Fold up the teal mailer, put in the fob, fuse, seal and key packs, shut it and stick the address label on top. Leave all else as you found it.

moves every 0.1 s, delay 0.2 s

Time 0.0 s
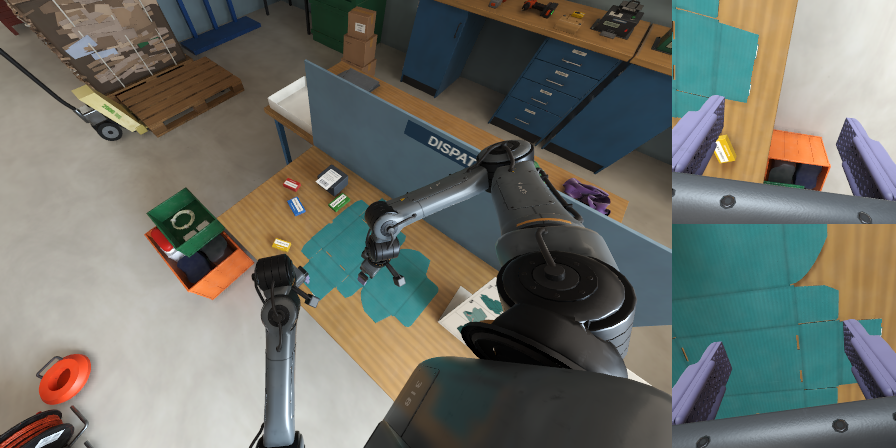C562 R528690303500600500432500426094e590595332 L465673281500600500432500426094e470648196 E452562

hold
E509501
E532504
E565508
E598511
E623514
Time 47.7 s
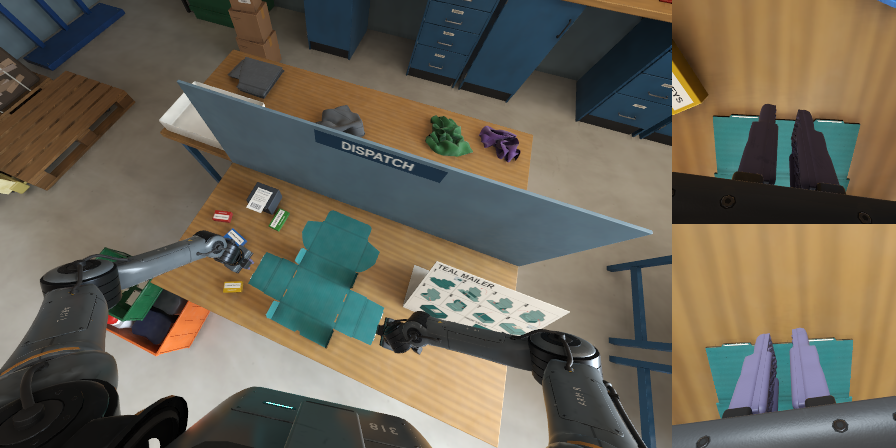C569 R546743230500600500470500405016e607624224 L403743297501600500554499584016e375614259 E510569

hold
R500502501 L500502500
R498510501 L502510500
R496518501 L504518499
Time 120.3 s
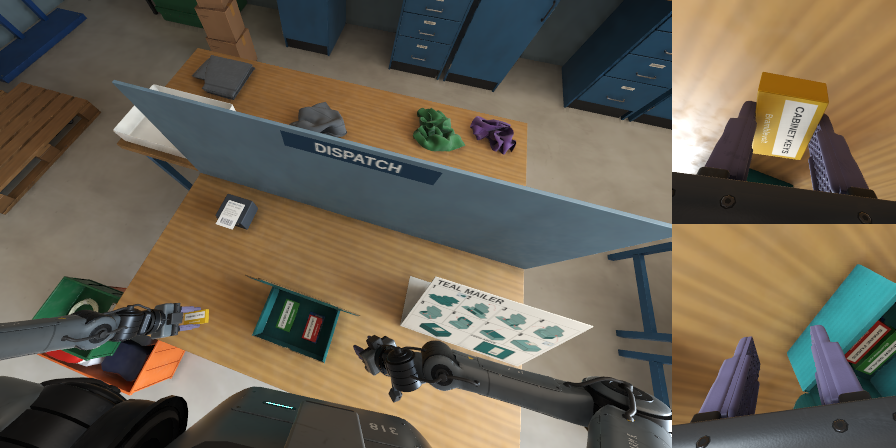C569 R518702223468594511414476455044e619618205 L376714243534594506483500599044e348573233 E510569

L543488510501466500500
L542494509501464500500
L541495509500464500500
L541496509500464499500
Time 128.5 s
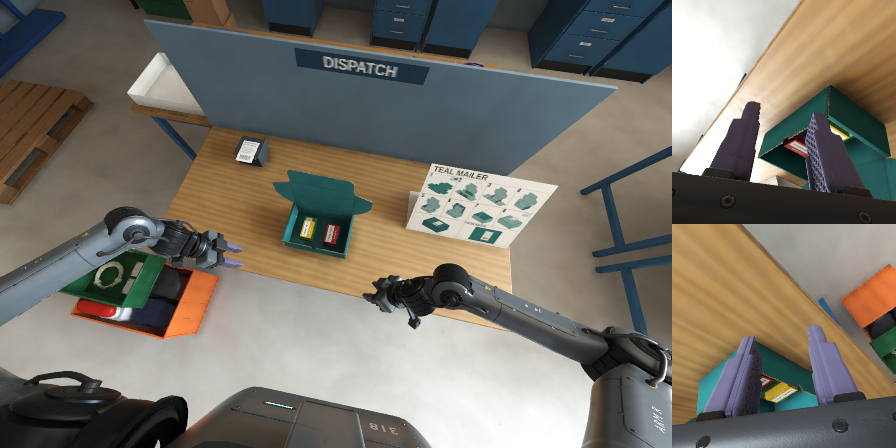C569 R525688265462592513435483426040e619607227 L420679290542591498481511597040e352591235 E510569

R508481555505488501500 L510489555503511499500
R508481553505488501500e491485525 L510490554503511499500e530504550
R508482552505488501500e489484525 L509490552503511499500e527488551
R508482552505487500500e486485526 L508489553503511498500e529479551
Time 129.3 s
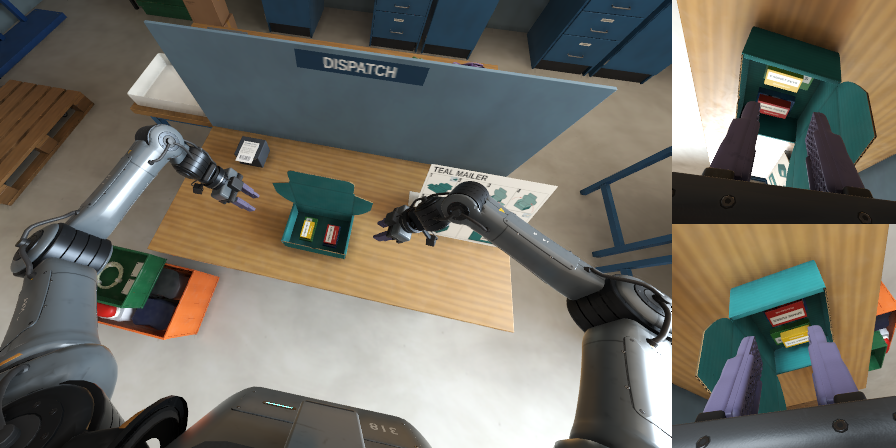C569 R532672311456589511468495405040e610596249 L429671336545589490515503599040e378598274 E510569

R487505533493498475500 L523505524505501526500e542479528
R485506524493499475500 L522507516505500525500e541483522
R488506519494500478500e415480529 L520506513504500521500e542486518
R492504515496501483500e425485517 L515504509503500516500e536490514
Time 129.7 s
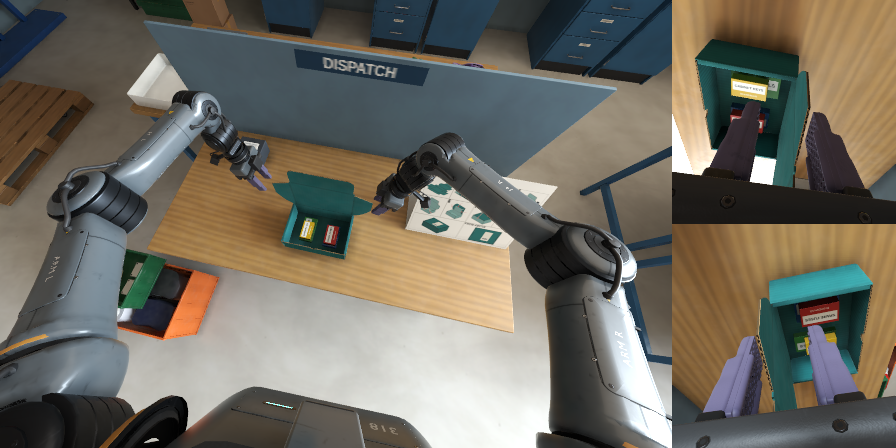C569 R530670331475597503478498403040e586587269 L438670352523597492523503597040e399587291 E510569

R495500508498501491500 L508502505502500509500
R499500502 L502501501
hold
hold
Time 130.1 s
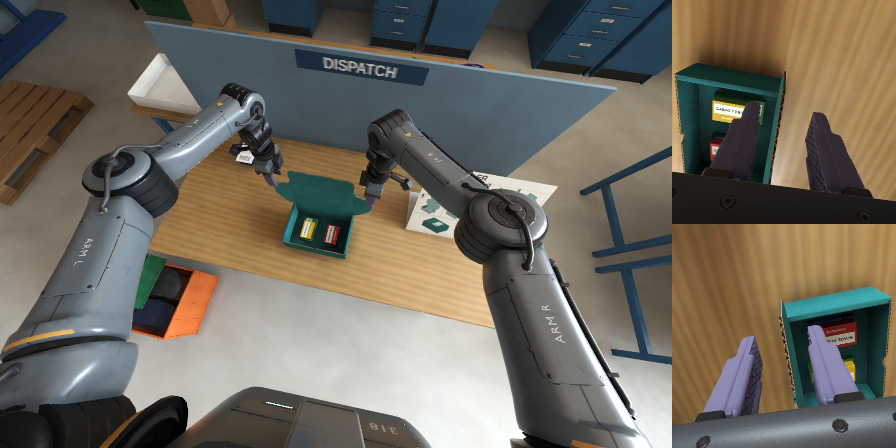C569 R526671337498600496477496403040e557581277 L444671357499600497523503597040e414582297 E510569

hold
R499513499e495503500 L500513499e502502501
R499526499e490509499 L500526499e507504501
R499530498 L500530498e510507501
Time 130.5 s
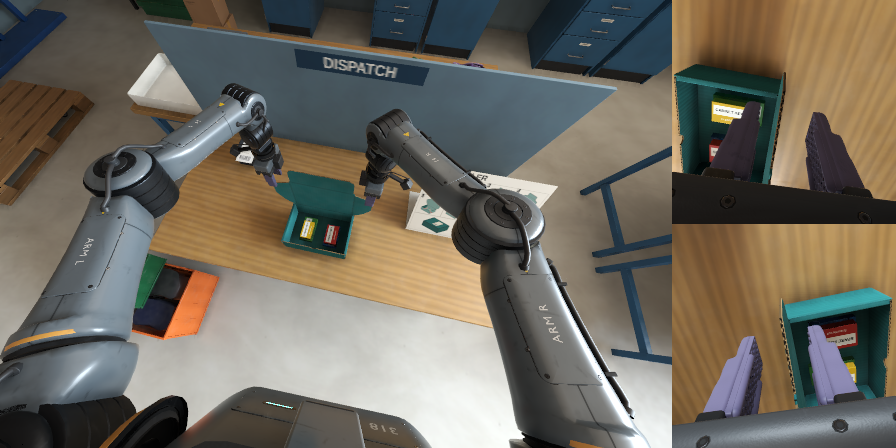C569 R526672337499600497477496403040e557581277 L444672357499600497523503597040e413582297 E510569

R500527500500500499460 L499526500500500500460
R500516501 L500516500
hold
R501500501501500500500 L500500501
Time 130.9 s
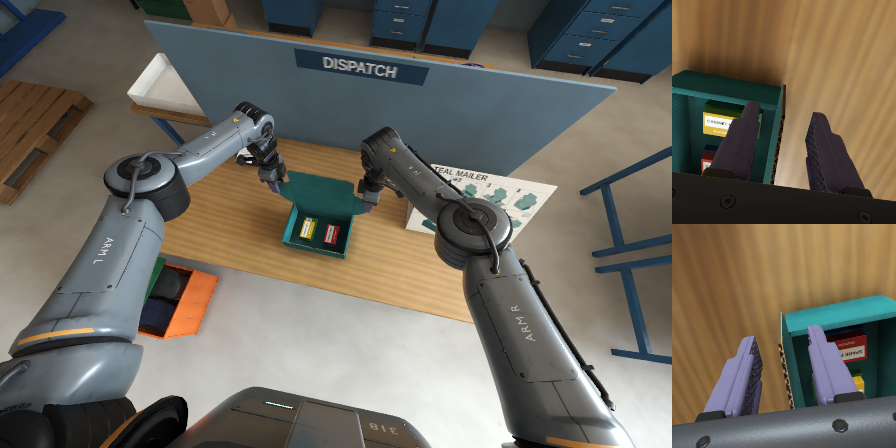C569 R526684337500600496477496403040e550586276 L444684356499600496523504597040e418585297 E510569

hold
L500500500
hold
hold
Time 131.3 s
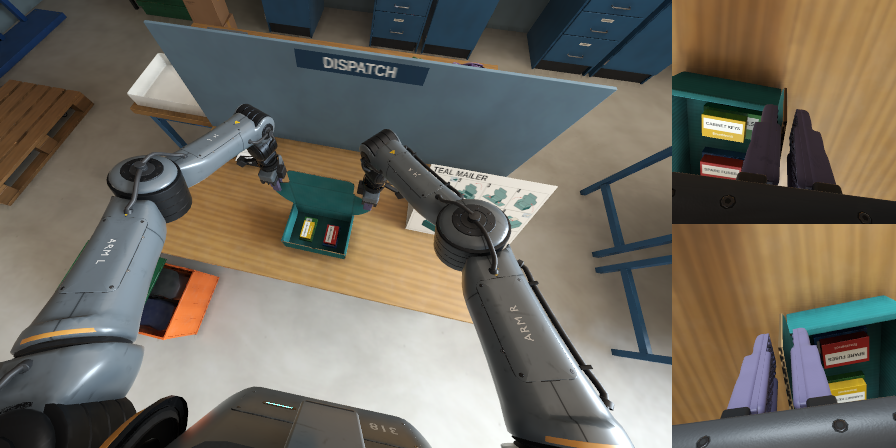C569 R526684337500600497477497403010e550587276 L444684356499600496523504597007e418586297 E510569

R499500498500502500500 L500500499500498500500
R497501492501513500500 L499500492502486500500
R495501486503526499500 L499500485504473499500
R491501483503537499500 L501500480503463499500
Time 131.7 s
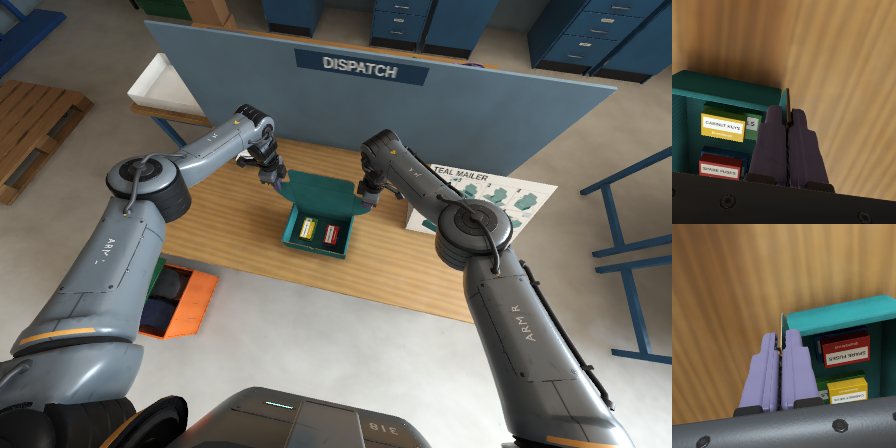C569 R526684336500600497473497404006e551587276 L444684356499600497519503598006e418586297 E510569

R487501483502544500500 L504500479501457499500
R484501484502546501500 L508501479501455498500
R481502485503546501500 L510502479502454497500e480510489
R479504486506546501500 L512503478505454496500e479512487
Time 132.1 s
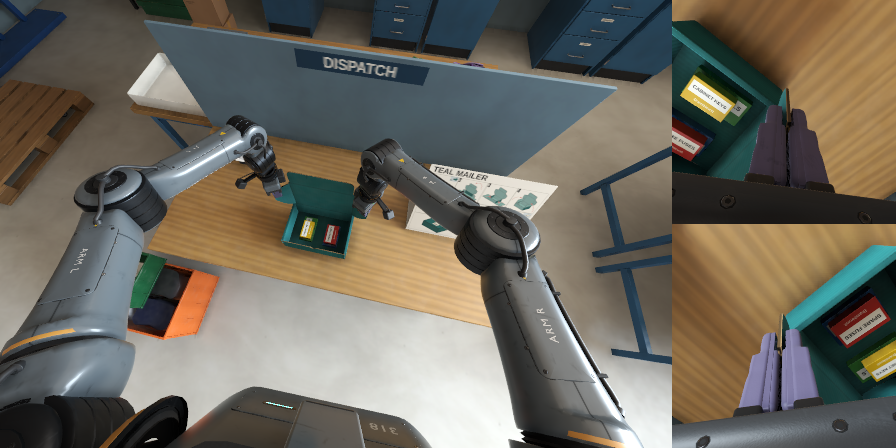C569 R522684329501600501425501434006e562590274 L444684348500600502462498593006e404589293 E510569

R478506486509545502500 L514505478507455494500e477514484
R478509486514542503500 L514509478512459491500
R480513485520536502500e508522489 L512513478516465489500
R485517483524522501500e509522487 L506517479521478488500
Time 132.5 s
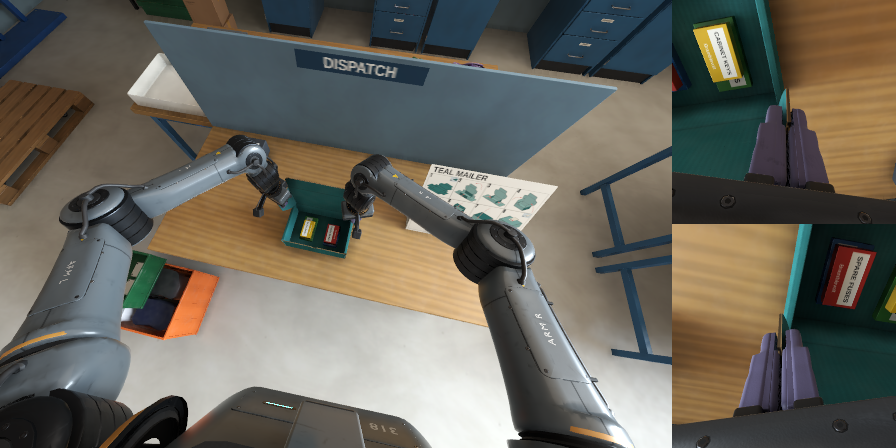C569 R513686323503599512400503497006e566598271 L449686338503599512412496548006e395595287 E510569

R490520483525509498500e512530481 L501520480524490490500
R494519484523503497500e510531480 L499520483522497493500e468516461
R496517487519501497500e508523484 L498518486519499494500e478514467
R497516491517500496500e504513490 L498517490517500496500
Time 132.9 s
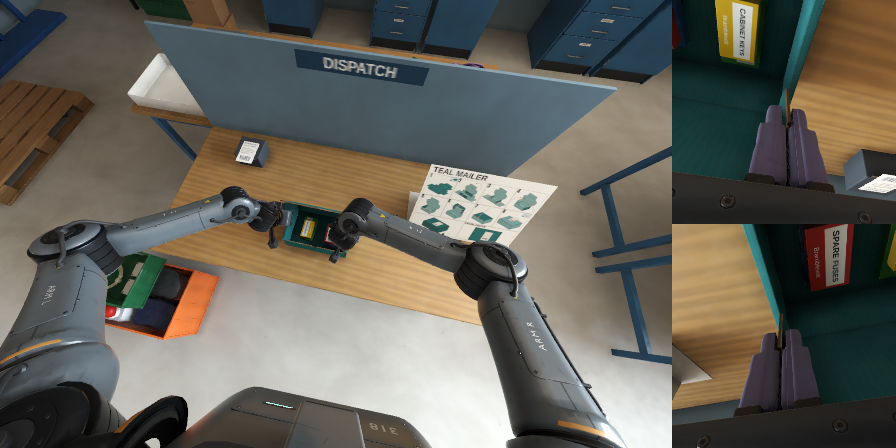C569 R508692318510591541403499525006e570609265 L452692331509591541402501521006e379602273 E510569

R497516492517499496500e497503498 L498517492517501497500
R498517492517499495500e488496506 L499518493517502497500e503519487
R499517493517498494500e480495508 L498519494517502497500e509527485
R500515495514498495500 L498516495515501498500e511526487
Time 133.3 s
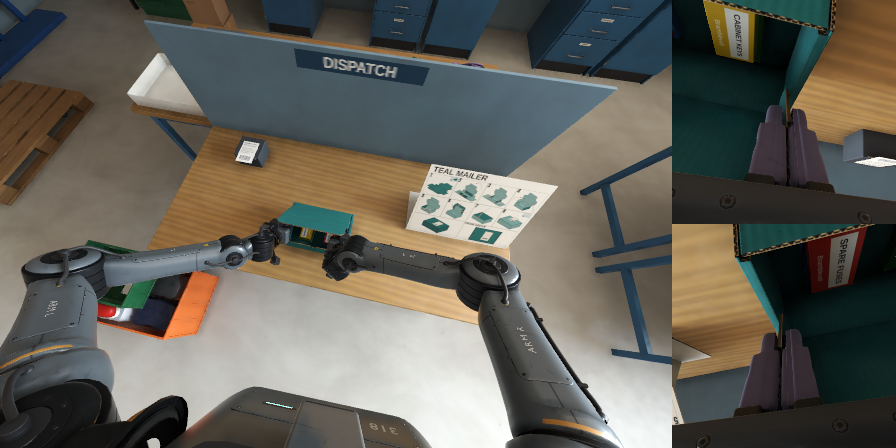C569 R506700313516573566403498526006e571615261 L451700326516573567402503520006e373607262 E510569

R500511497511499497514 L499512496511501499514
R501505500506500499500 L500507500506501500500
R500501501
R500500501
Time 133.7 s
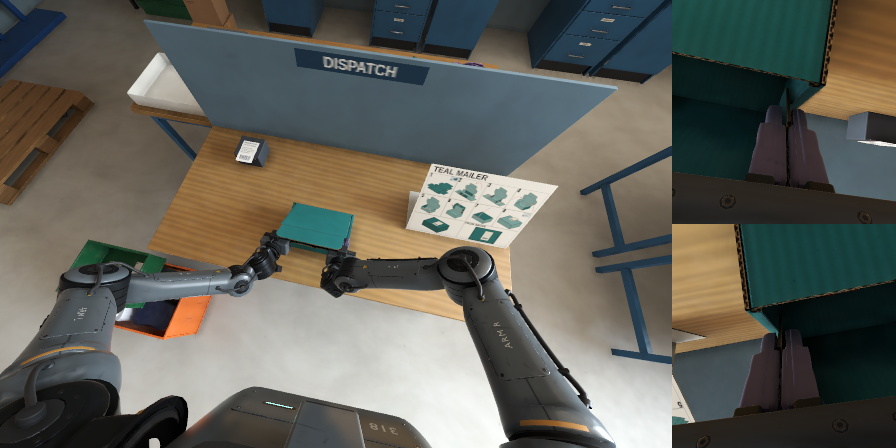C569 R506706311519558579403499524006e563613264 L450706324519557580402502522006e377617257 E510569

hold
hold
R500499499 L499499498
R497491488 L497491488
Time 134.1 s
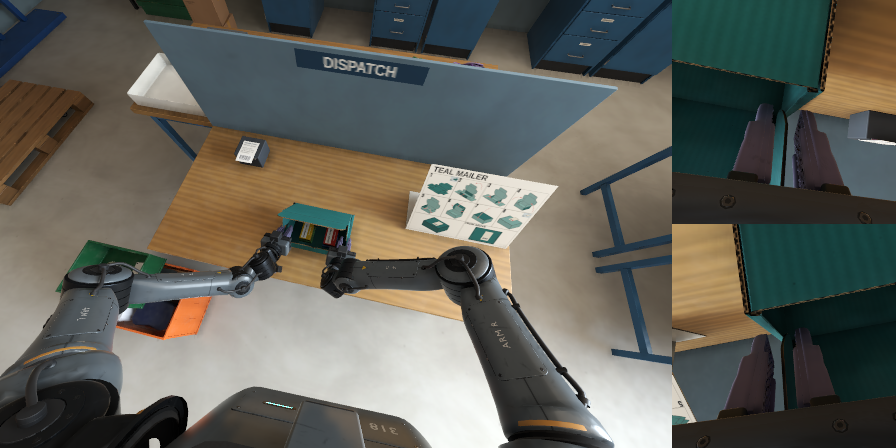C569 R506706311519558580403498524020e562614264 L450706324519557580402502522020e378618257 E510569

R494482475 L494482475
R493479468 L492478468
R494479469500500501524 L492479470499500499524
R500487479496500510500 L491488482491500493500
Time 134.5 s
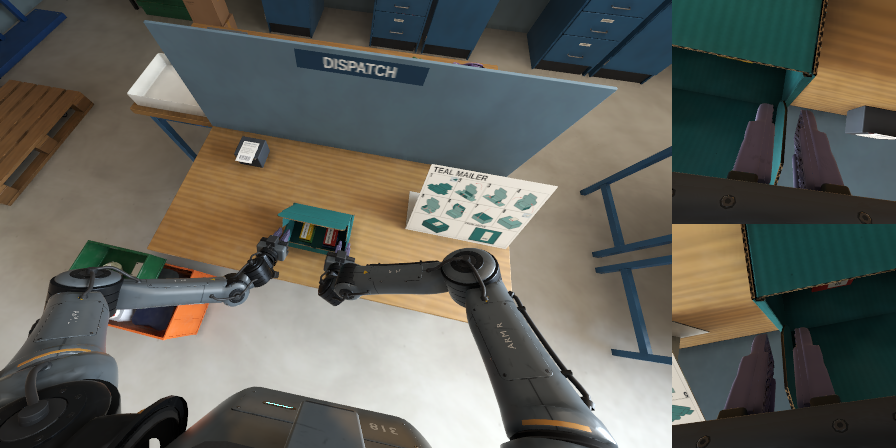C569 R505701304519558579403498524020e564614263 L448701317519558580402502522020e374616255 E510569

R508497489490500521500 L490498494482501485500e473460498
R513502496487499527500e547472501 L488501502477501481500e475456500
R514504494484499533500e562478486 L485502501471501477500
R514503490481499538500e573489465 L482504497466502474500
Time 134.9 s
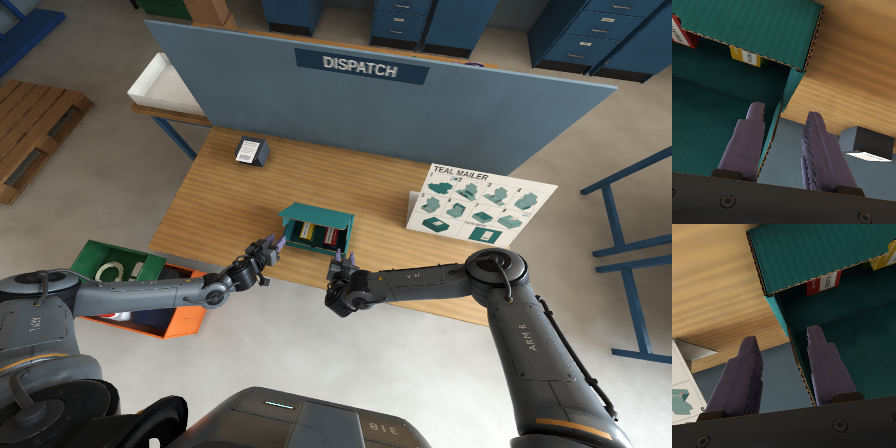C569 R506697296505568573405481525044e575611262 L444697310529567568404520521040e365606252 E510569

R515500491481498541500e570494452 L480502496464502473500
R516497493482498542500e557492454 L480499498463501472500
R516496492482499542500e542491461 L481497499463501472500
R516495491481499541500e529495468 L481496499463502472500
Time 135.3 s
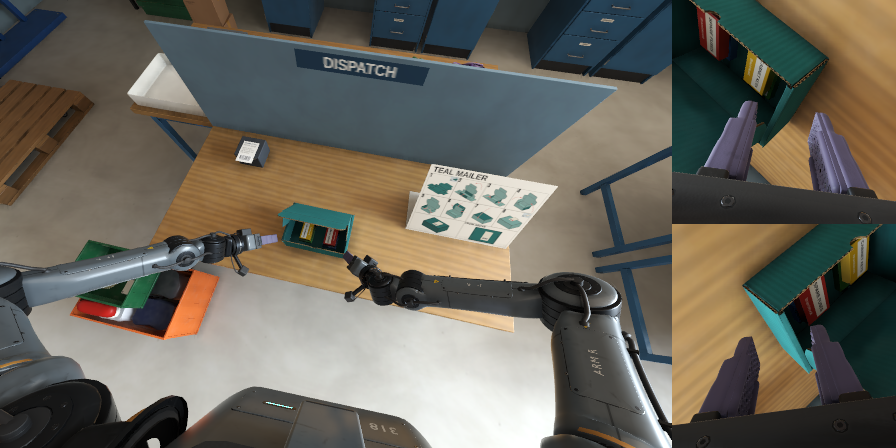C569 R512698292462576553428440535044e603606249 L437698310558575532420560503044e358592251 E510569

R512487498481498541500e518504472 L488487504464502472500
R505474509481498541500e507515476 L500475510464501472500
R498466518483498537500e497522482 L511465516468501475500
R493465522486498530500e491523489 L518462518474501479500
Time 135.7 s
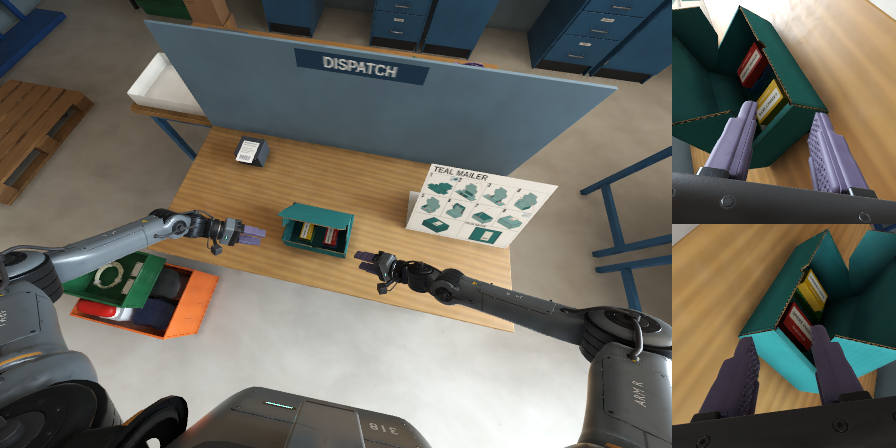C569 R517693290421551533472421554044e616604235 L430694310586551494450579464044e363595258 E510569

R489465524488499526500e485527491 L521463519478501482500
R488463526488499525500e479534489 L522462519478501482500
R489462526488499525500e472537490 L522461519478501482500
R494473518492500517500e478525494 L515473513485501488500
